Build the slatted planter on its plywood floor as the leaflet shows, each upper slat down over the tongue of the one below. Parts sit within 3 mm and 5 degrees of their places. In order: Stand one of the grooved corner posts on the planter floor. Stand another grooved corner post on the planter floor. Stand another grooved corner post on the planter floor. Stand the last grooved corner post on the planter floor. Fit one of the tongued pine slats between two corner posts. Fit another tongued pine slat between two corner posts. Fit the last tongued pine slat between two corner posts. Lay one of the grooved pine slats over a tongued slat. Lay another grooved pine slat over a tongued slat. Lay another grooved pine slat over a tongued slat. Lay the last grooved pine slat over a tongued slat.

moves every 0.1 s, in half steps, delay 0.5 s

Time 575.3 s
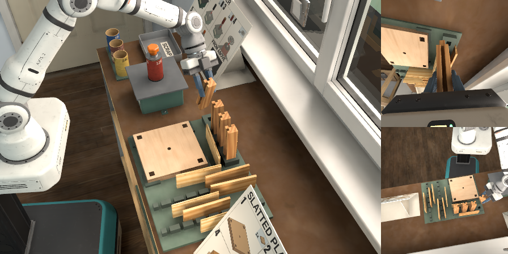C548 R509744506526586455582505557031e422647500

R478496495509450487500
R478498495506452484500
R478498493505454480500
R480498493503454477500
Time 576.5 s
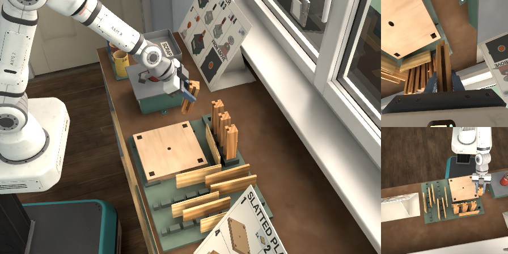C548 R497743503557581511499487599031e401630481

R483514488488476476500
R488518495492484485500
R496518499
R498512500500498498500
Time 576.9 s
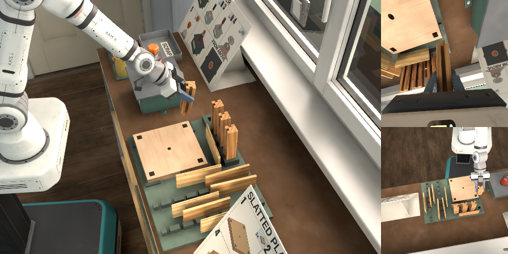C548 R495743503563576518485490598031e399629479

R498506500
R498506499
R500504500
R500502500
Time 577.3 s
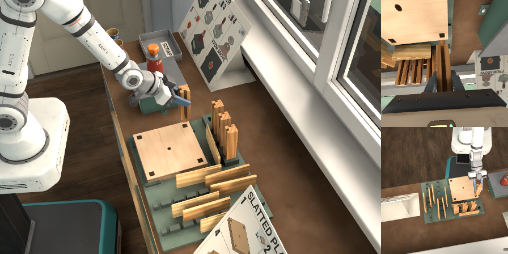C548 R492746501570567523469500595031e400629478

hold
hold
R500510502
R500522502
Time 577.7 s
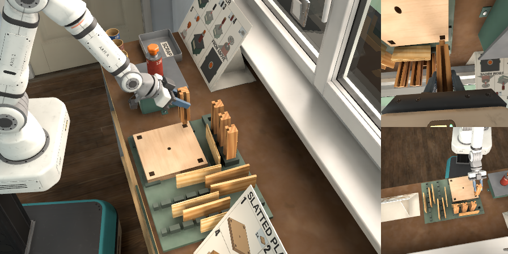C548 R492748501571567523469500595031e402630478

R500526502
R498522500
R498522500
R500524500
R500526500
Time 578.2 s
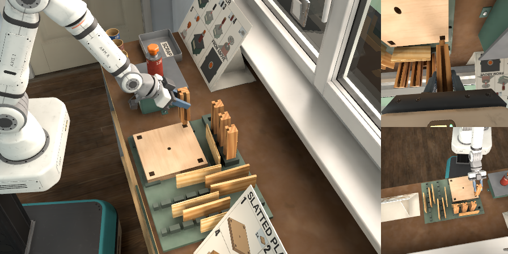C548 R492749501571567523469500595031e403630479

R500524500
R500516500
hold
hold
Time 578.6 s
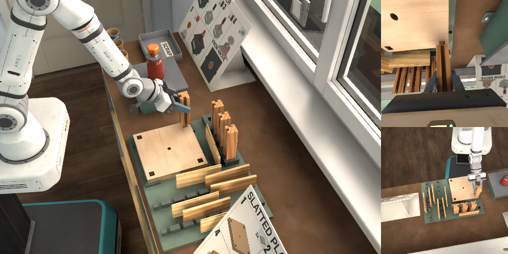C548 R492754501571567523469500595031e408633480

R500510500498502500513
hold
R500510500500500502500
R502506500
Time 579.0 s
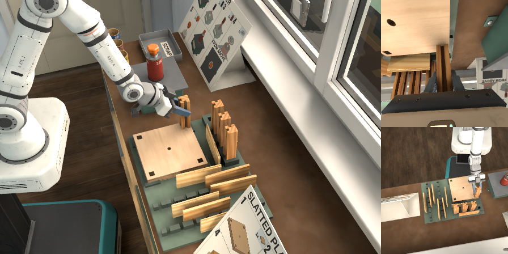C548 R492758502571566523469500595031e411635481

hold
hold
R500486500
R500462500
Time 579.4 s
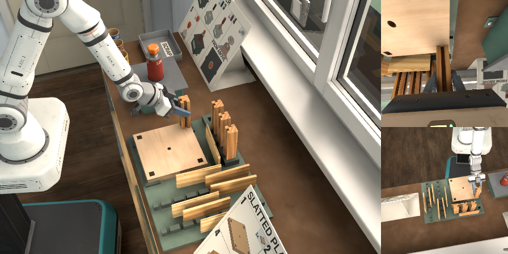C548 R492759502571567522469500595038e411635481

R498434500
R498414500
R509408496
R527416485500500498500
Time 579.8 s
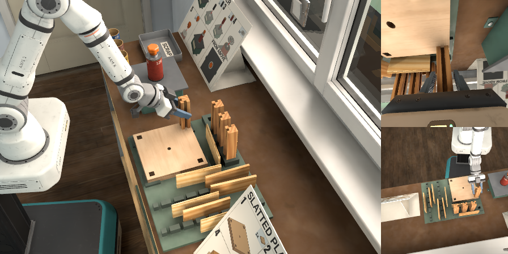C548 R492759501571567523469500595044e412635481

R549436472501500498500
R568462459501500496500
R581482452501500496500
R586492448503500495500
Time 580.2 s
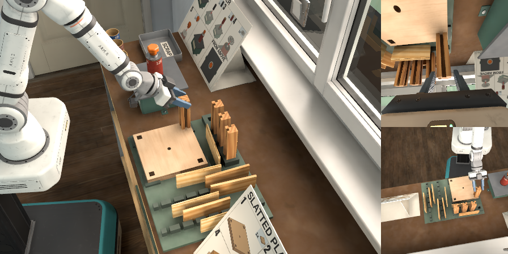C548 R492744502571567523469500595044e401630479

R584500449503500495500
R580508450501500494500
R564516460501500496500
R541522474
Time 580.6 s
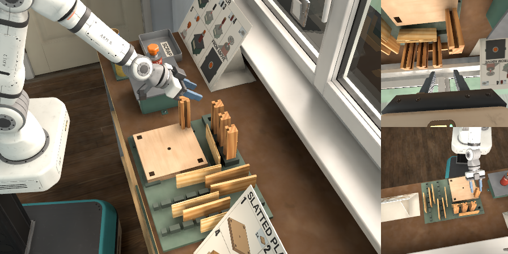C548 R503733494572565523469500595044e396627475

R518518488
R505508497500502498500
hold
hold
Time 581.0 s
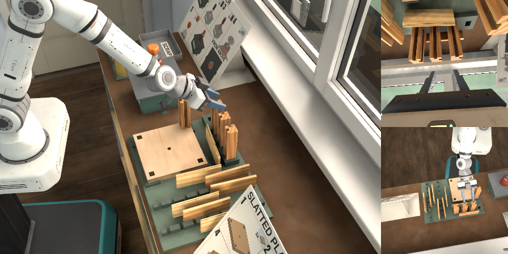C548 R520733484574562524469500595044e408632471

hold
R500520498
R501540498
R501554498
